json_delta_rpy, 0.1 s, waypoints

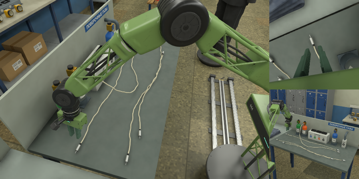R 1015 220 76, 5 16 -99, 97 -25 0, 25. Base. Camera 693 628 797, 10 -71 -69, -99 -14 0

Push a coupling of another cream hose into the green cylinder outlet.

{"arm": {"position": {"x": -3.8, "y": 17.3, "z": -19.8}, "rotation": {"roll": 0.2, "pitch": 0.0, "yaw": 5.3}}, "base": {"forward": 0.1, "left": 0.2, "turn_left": 0.0}}
